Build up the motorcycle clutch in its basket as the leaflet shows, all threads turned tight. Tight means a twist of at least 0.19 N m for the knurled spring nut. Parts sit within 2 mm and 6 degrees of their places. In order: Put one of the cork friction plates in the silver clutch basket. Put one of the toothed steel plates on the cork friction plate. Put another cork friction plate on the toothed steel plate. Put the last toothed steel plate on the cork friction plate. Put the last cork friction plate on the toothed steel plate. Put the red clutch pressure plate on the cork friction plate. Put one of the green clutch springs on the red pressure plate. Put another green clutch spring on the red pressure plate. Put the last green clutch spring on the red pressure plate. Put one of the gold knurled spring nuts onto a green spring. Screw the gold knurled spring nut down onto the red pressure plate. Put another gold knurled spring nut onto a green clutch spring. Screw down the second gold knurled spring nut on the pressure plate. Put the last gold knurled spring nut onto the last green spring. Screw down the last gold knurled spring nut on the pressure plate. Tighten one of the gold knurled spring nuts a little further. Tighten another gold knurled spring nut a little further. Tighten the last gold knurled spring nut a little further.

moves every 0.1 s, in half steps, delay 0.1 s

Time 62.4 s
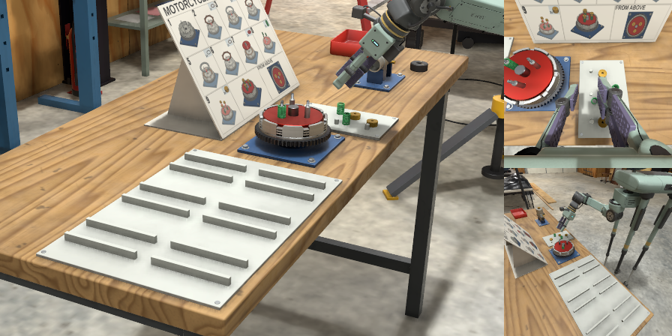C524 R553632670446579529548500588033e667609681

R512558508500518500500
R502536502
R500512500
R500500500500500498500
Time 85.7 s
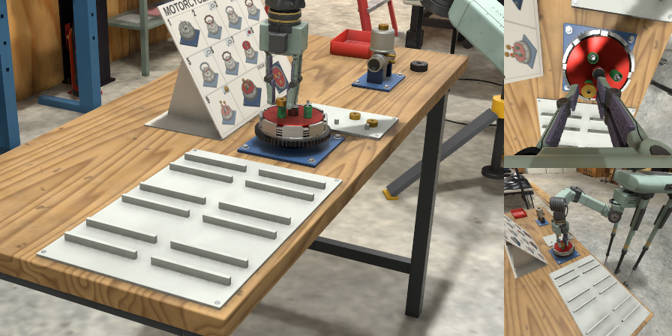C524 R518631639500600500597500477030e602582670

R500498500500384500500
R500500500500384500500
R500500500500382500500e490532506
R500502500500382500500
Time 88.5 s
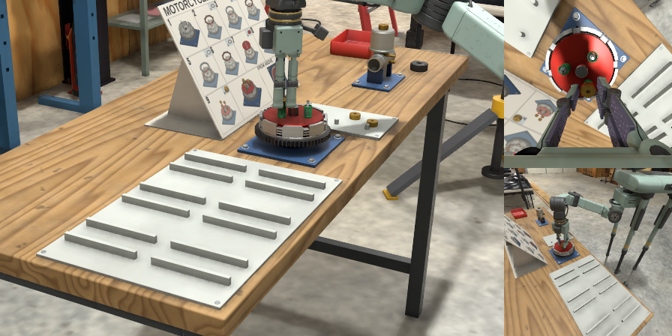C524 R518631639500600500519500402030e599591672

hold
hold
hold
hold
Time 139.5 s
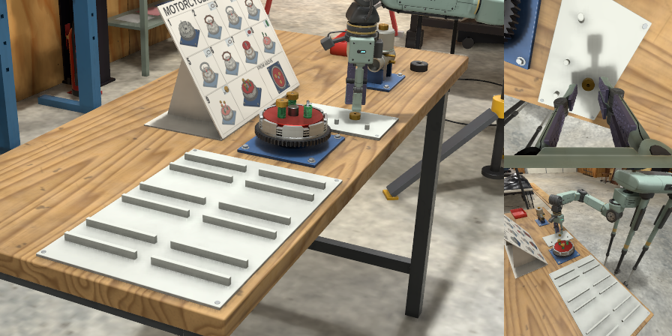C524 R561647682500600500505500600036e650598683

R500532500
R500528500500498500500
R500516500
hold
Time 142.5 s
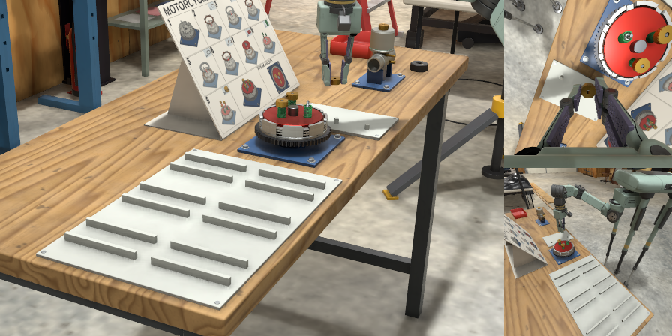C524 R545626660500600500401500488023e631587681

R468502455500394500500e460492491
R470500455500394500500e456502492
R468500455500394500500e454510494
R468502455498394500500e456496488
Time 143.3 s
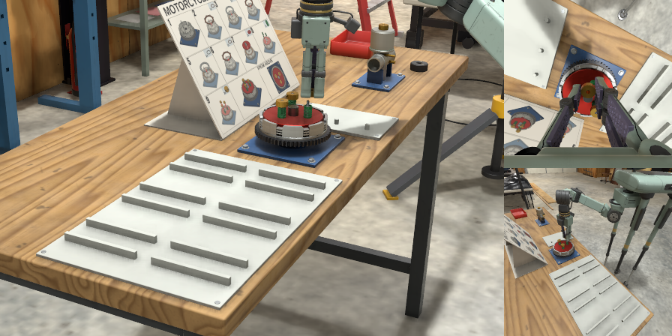C524 R532627642500600500503500400023e613588677

R494500492500478502500
hold
hold
hold
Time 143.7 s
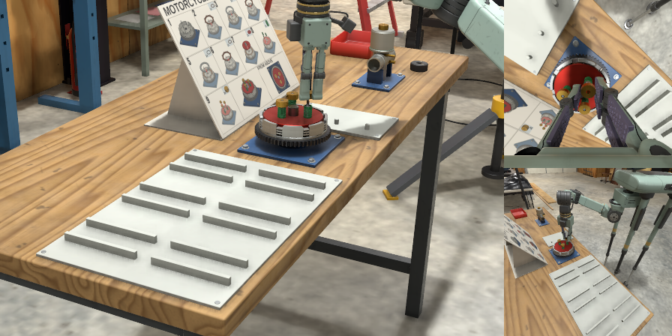C524 R531627640499600500520500402023e610590677

R500500500500500498500
R500502500500494498500
R500508502500484500500
R500512502500482500500
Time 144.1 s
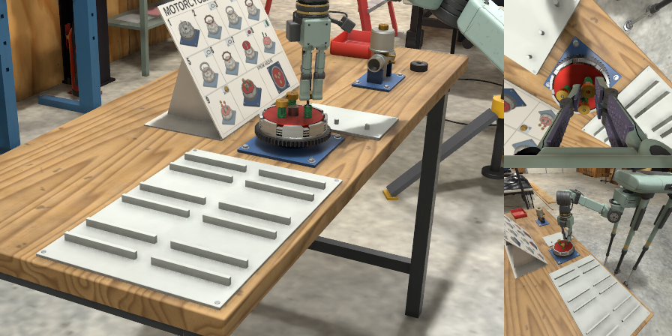C524 R531627640500600500523500403023e610590677

R500512502
R500512500
R500512500
R500510500
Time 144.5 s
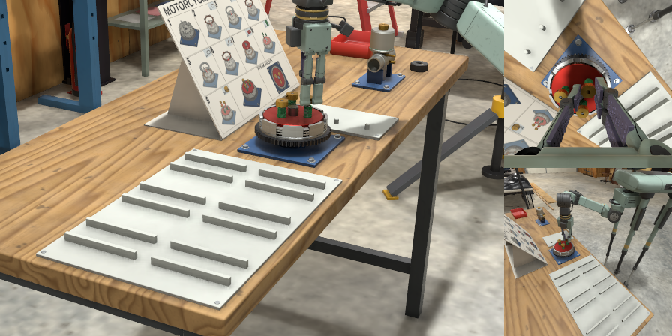C524 R531630640500600500529500404023e610592677

hold
hold
R500504500500546500500
R500504500500592500500
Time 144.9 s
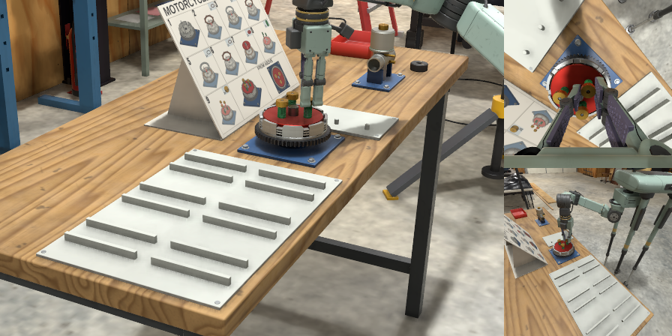C524 R531631640500600500526500404023e610592677

R500504500500614500500
R498504500500616500500
R498504500500618500500
R498504500502618500500
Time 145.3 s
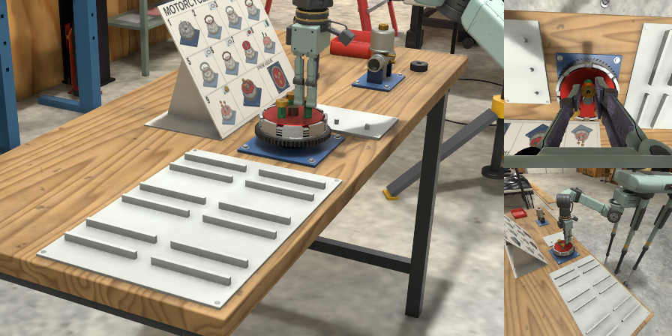C524 R531631640501600500449500414023e612587676

R498504500502618500500
R498504500502620500500e506480494
R498502500500618502500
R498502502500620500500e500504502
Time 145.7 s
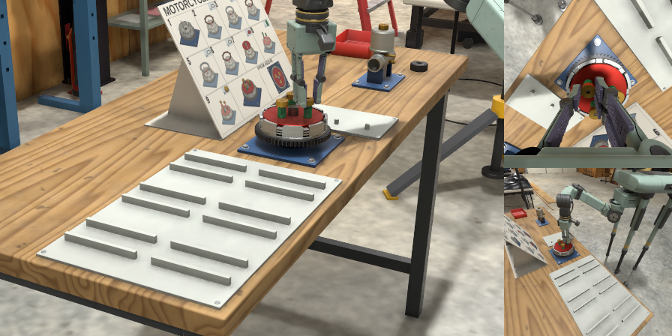C524 R531631640500600500403500478023e613581675

R498502502500620500500e500502500
R498502502502618500500e496504500
R498502502502620500500e500500500
R498502502502616500500e498504502
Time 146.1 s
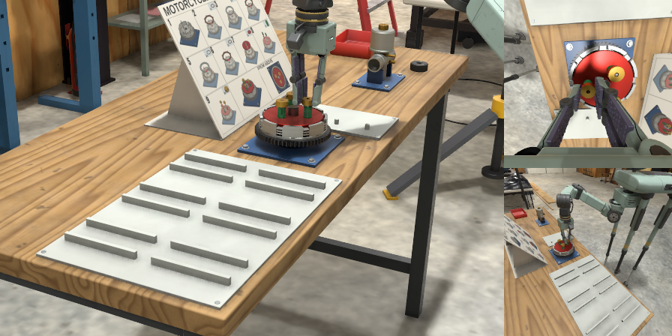C524 R531631640500600500418500557023e613581674

R498502502500620500500e500500500
R498502502500620500500e502494498
R500502502502620500500e502500500
R500502502502618500500e502500500
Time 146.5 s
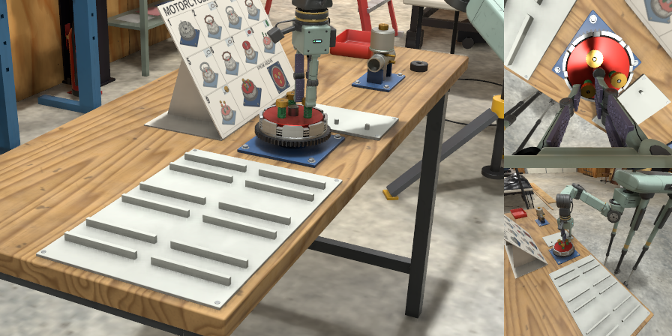C524 R531631640500600500487500599023e613581674

R500502502502616500500e500506502
R500502502502618500500
R500502502500616500500e500502502
R500502502500618500500e500500500
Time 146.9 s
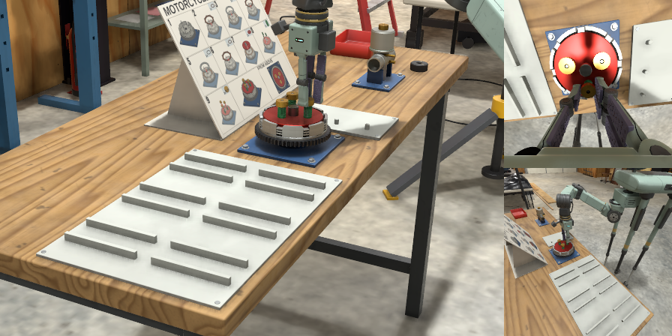C524 R531631640500600500564500577023e614580674

R500502502500618500500e496510504
R500502502502616500500e500500500
R500502502500618500500e498502500
R500502500500616500500e500498498
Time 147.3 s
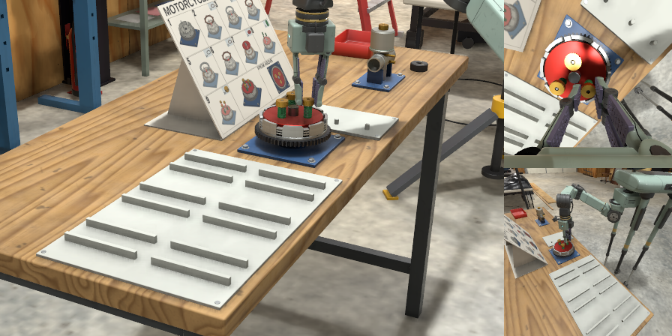C524 R531631640500600500600500504023e614581675

R500502500500616500500
R500502500500608500500
R500502500500570500500
hold
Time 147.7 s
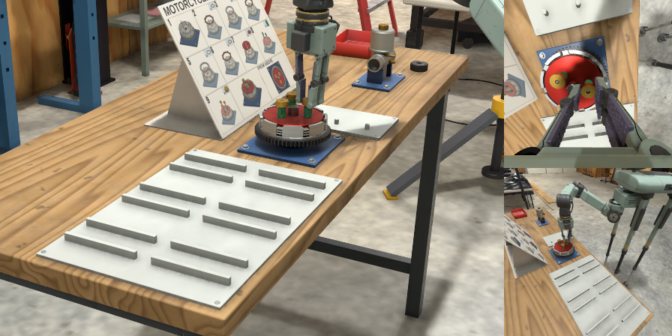C524 R531631640500600500574500433023e615578673

hold
hold
R500502500500500500510
R500502500500500500507
hold
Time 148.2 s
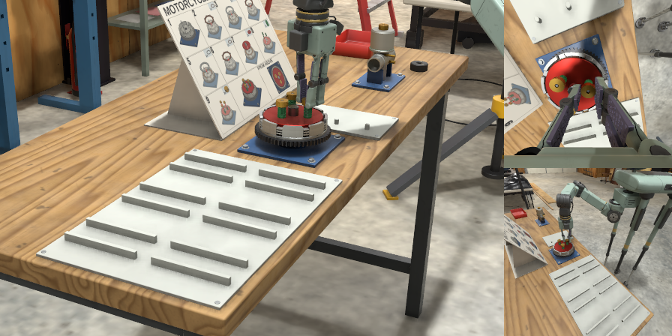C524 R531631640500600500570500429023e615576673

hold
R500500500500474500500
R500500500500432500500e490530512
R500500500500398500500
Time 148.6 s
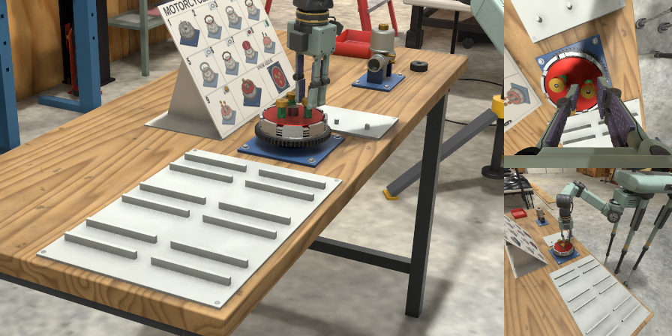C524 R531631640500600500574500433030e615577673

R500500500500386500500
R500498500500384500500
R498498498500384500500
R498500500500384498500
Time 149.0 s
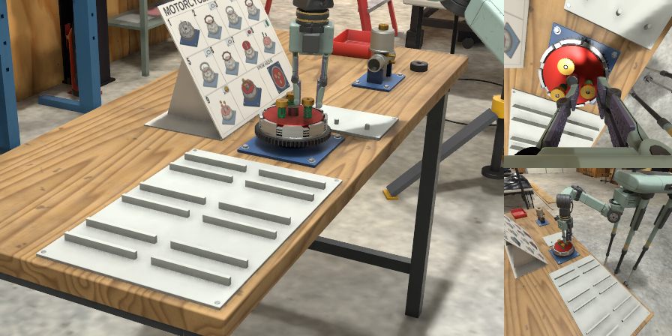C524 R531631640500600500600500502030e613584676

R500500500500386500500
R500500500500386500500e498508502
R500500500500386500500
R500500500500386500500e498502500
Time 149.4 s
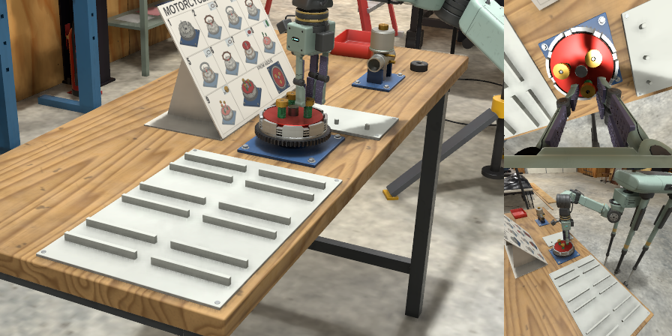C524 R531631640500600500567500575030e611589677

R500502500500386500500e502498500
R500500500500386500500
R500498500500384500500e502496500
R500500500500386500500e502496500
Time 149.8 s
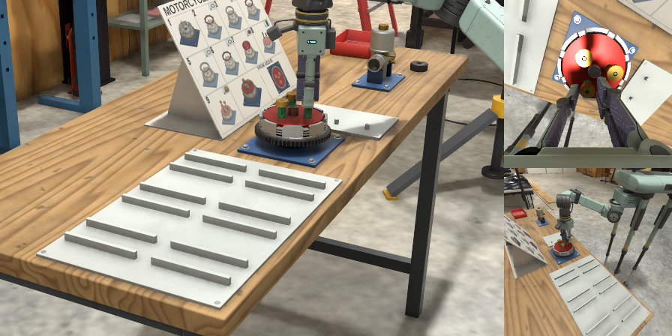C524 R531631640500600500491500600030e611590677

R500500500500384500500e502492498
R500500498498386500500e502494498
R500500500500386500500
R500500500500384500500e500500500
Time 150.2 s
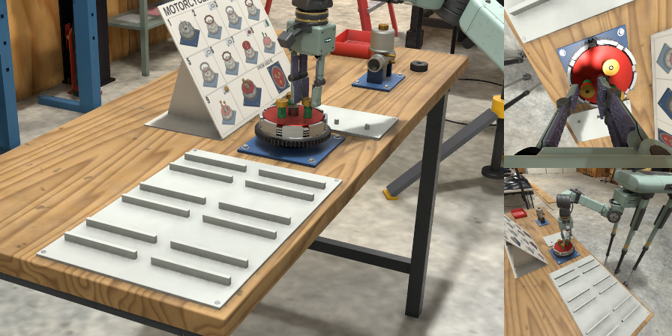C524 R531631640500600500422500562030e611589677

R500502500500386500500e500500500
R500500500500384500500
R500500500500386500500e500500500
R500500500500386500500
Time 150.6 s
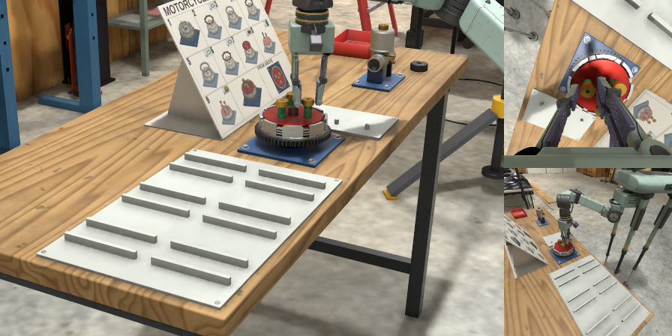C524 R531631640500600500401500485030e611590677

R500500500500386500500e500498500
R500500500500386500500e500494498
R500500500500384498500
R500500500500384500500
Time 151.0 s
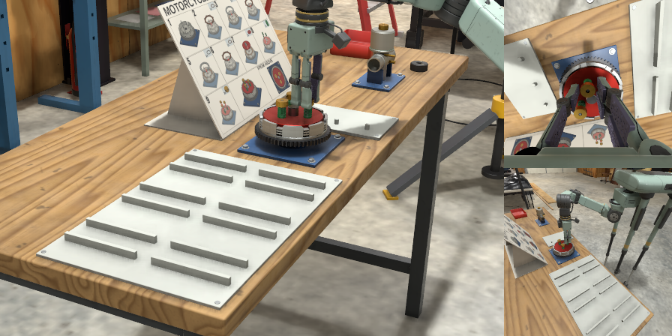C524 R531631640500600500443500418030e611589677

R500500500500386500500e494514502
R500500500500410500500e504488498
R500500500500454500500
hold
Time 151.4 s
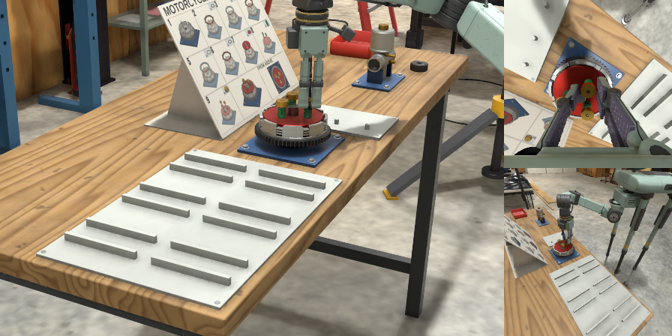C524 R531631640500600500515500401030e610591677

hold
R500500500500500500470
hold
hold
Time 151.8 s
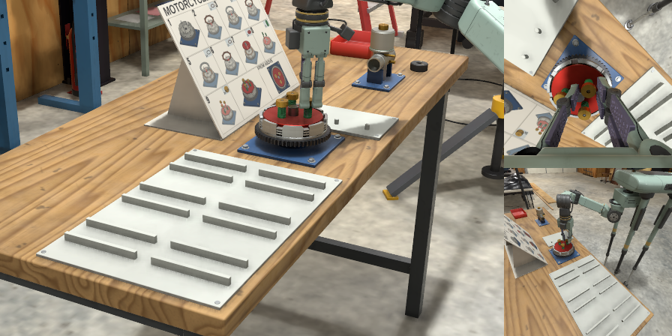C524 R531631640500600500521500402030e610591677

hold
hold
hold
R500500500500524500500
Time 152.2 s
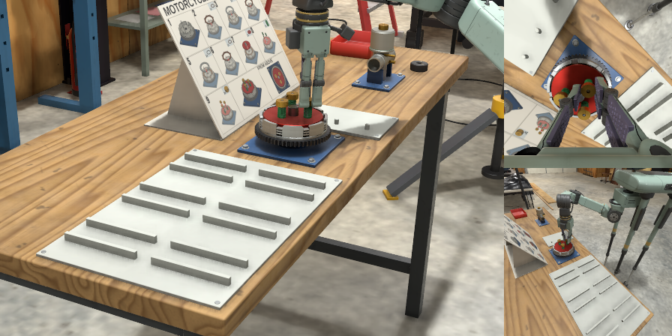C524 R531631640500600500521500402023e610591677

R500500500500568500500
R500500500500604500500
R500500500500616500500e512462490
R500500500500618500500
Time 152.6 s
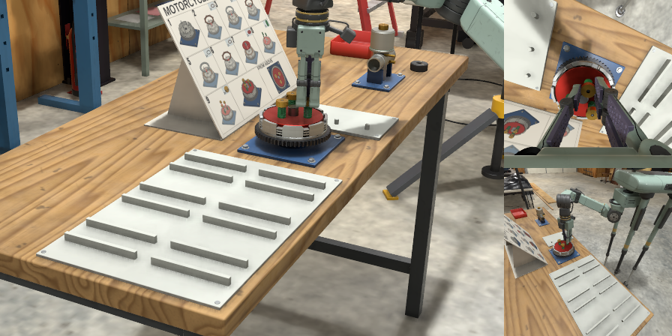C524 R531631640500600500481500402023e612587677

R500500500500618500500
R500500500500616500500e500486494
R498500500500616500500
R498500500500616500500e498502500
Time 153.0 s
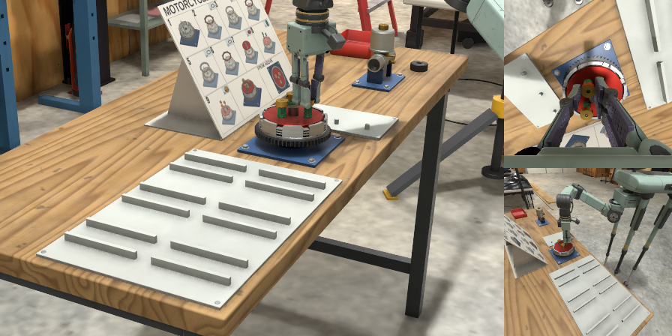C524 R531631640500600500415500448023e614581675

R498500500500616500500e498500500
R498500500500616500500e496508502
R498500500502616500500e498500500
R498500500502618500500e498498498
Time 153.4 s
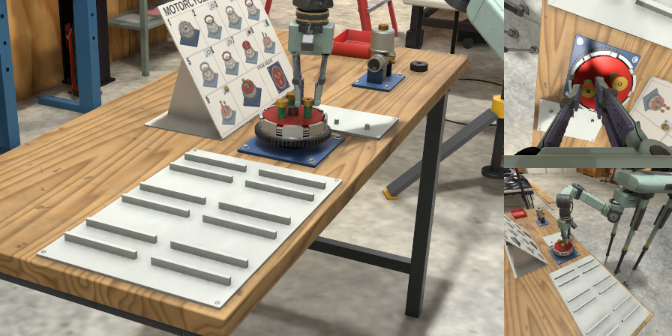C524 R531631640500600500404500527023e614581675

R498500500500616500500e502498500
R498500502500616500500e500502500
R498500502500616500500e498504502
R498500502500618500500
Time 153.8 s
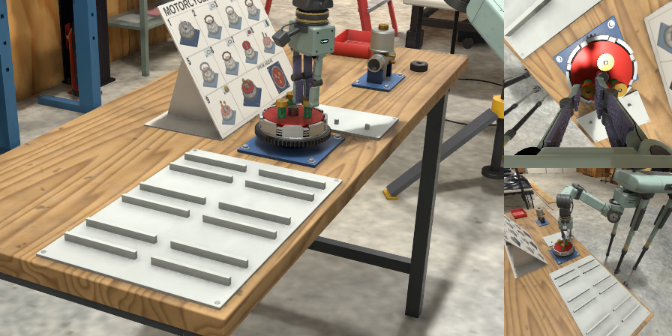C524 R531631640500600500455500589023e613581675

R498500502502618500500e500500500
R498500502502616500500e500502500
R498500502502618500500e498510504
R500500502502618500500
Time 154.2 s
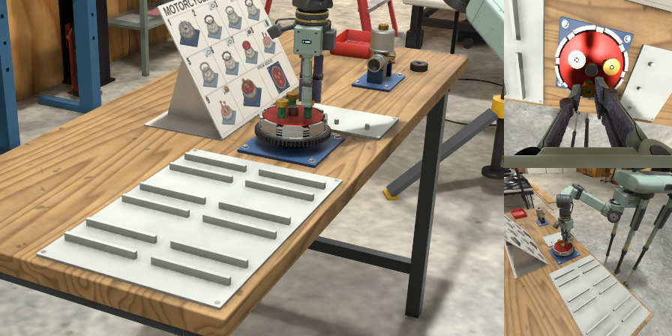C524 R531631640500600500536500593023e613581675

R500500502502616500500e500502500
R500500502502618500500e500500500
R500500502500614500500e498508502
R500500502500618500500e500498500
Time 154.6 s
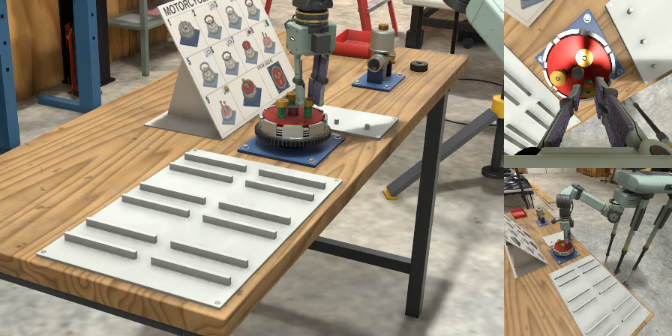C524 R531631640500600500593500537023e613581675

R500500502500618500500
R500500502500616500500e500494498
R500500502502614500500e500496498
R500500502502590500500
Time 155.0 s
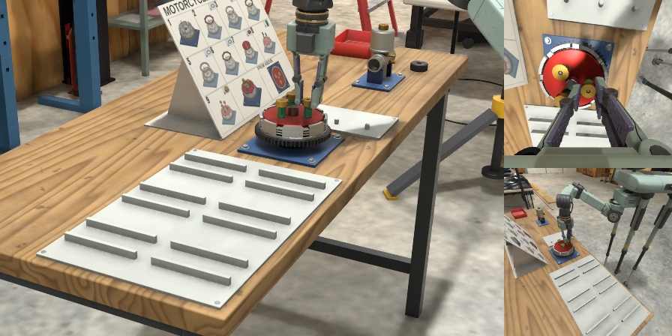C524 R531631640500600500590500456023e614580674

R500500500500550500500
hold
hold
hold
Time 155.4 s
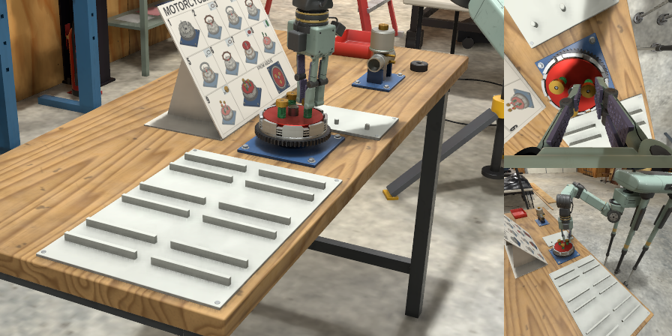C524 R531631640500600500564500423023e614578674

R500500500500500500510
R500500500500500500507
hold
hold
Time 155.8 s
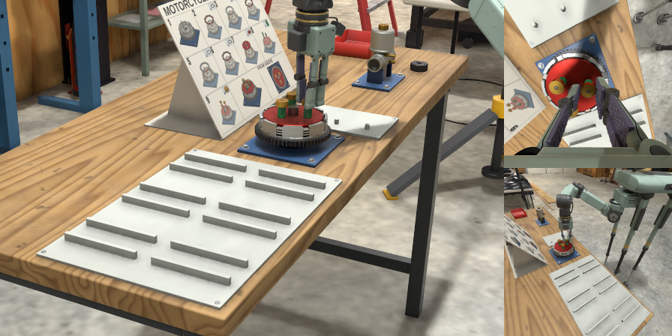C524 R531631640500600500564500423029e614578674

R500500500500474500500
R500500500500430500500
R500500500500396500500
R500500500500386500500
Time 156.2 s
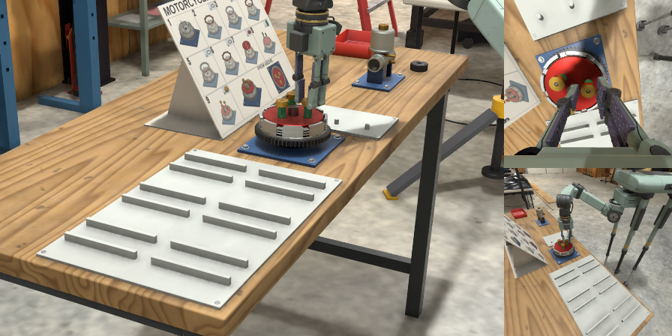C524 R531631640500600500579500439030e614580674

R500500500500386500500e486538509
R500500500500384500500
R500500500500380500500
R500500500500384500500e498508502
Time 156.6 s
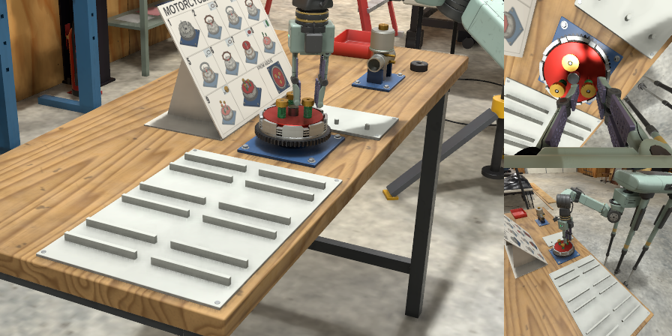C524 R531631640500600500599500517030e611588677

R500500500500384500500
R500500500500382500500e500500500
R500502500500382500500e502498500
R500500500500382500500
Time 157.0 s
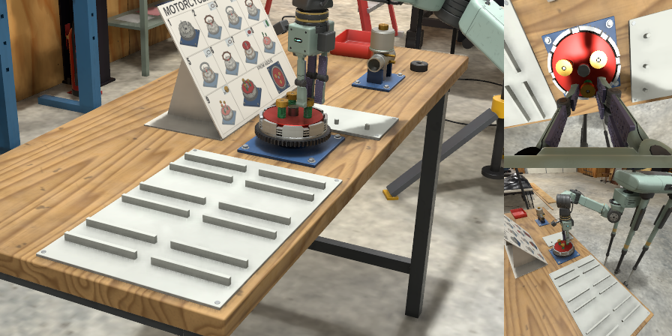C524 R531631640500600500555500583030e611590677

R500500500500384500500e502498500
R500500500500382500500e502498500
R500500500500382500500
R500500500500382500500e500498500
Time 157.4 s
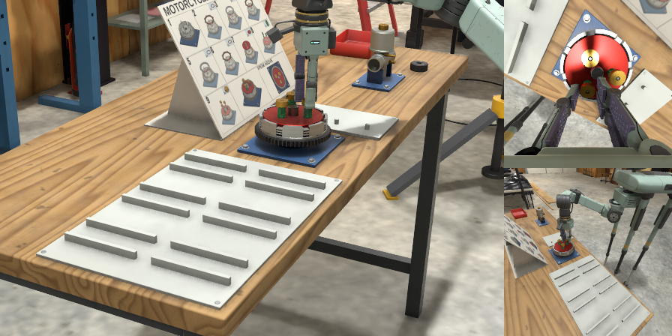C524 R531631640500600500476500597030e611589677

R500500500500382500500
R500500500500382500500e504488498
R500500500498384500500e502494498
R500500502500382500500
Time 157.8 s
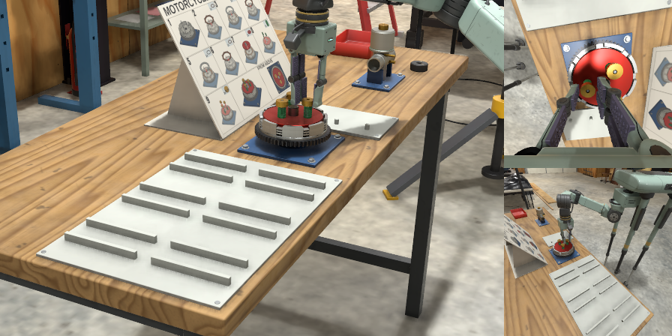C524 R531631640500600500412500547030e611590677

R500500500500382500500e500500500
R500500498500382500500
R500500500500384500500e500500500
R500500500500384500500e500496498
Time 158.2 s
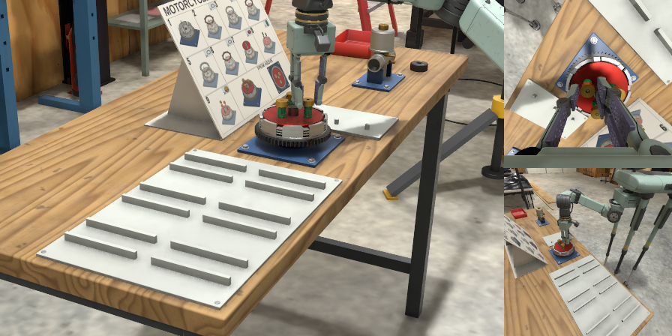C524 R531631640500600500406500467030e611590677

R500500500500382500500
R500498500500380500500e502498500
R500500500500384500500e498494498
R500500500500382500500
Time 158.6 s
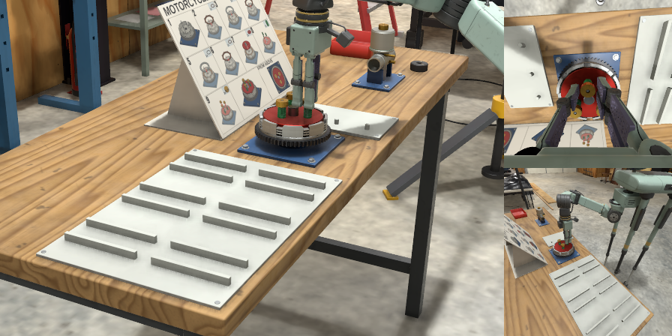C524 R531631640500600500461500408030e611590677

R500500500500406500500
R500502500500454500500
hold
hold
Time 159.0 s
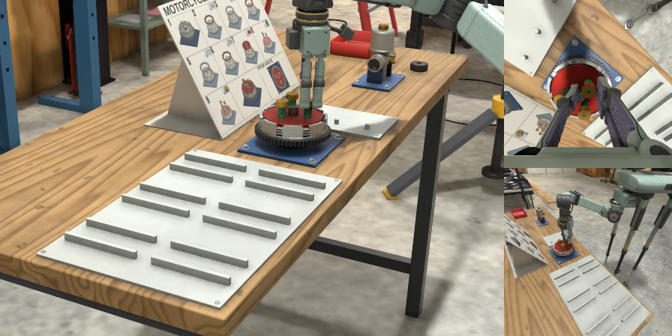C524 R531631640500600500522500402030e610593678

R500500500500500500470
hold
hold
hold
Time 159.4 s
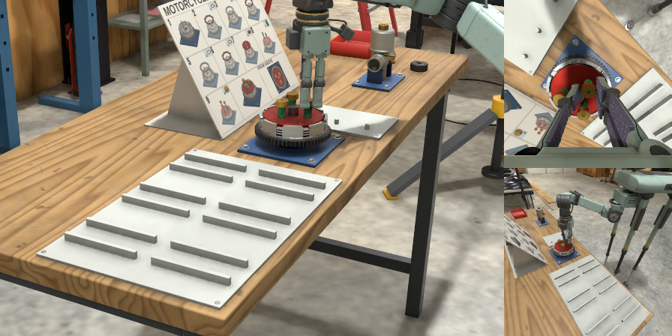C524 R531631640500600500523500403024e610593678

hold
hold
R500500500500524500500
R500500500500568500500
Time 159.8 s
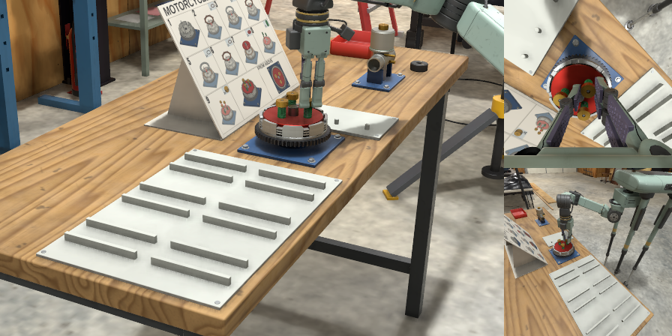C524 R531631640500600500522500403023e610593678

R500500500500602500500
R500500500500614500500
R500500500500618500500e510458488
R500500500500618500500
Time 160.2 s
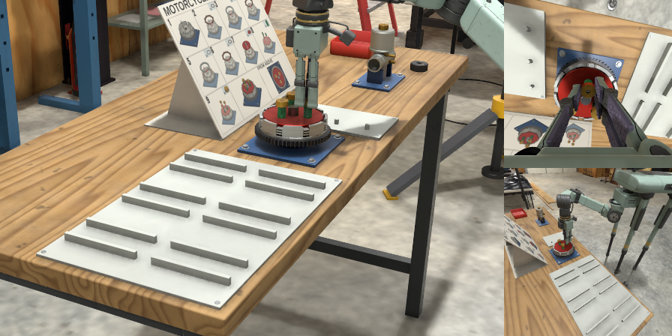C524 R531631640500600500462500407023e612588677

R498500500500616500500
R498500500500614500500e502484494
R498500500500616500500e500494498
R498500500500616500500e500500500
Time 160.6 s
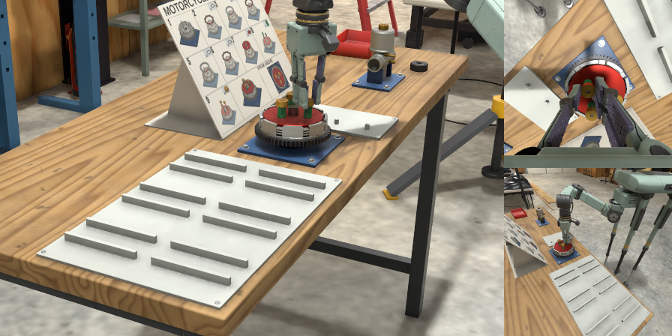C524 R531631640500600500406500466023e614581675

R498500500500616500500e498500500
R498500502500616500500e498502500
R498500502500618500500e498502500
R498500502500616500500e500492496
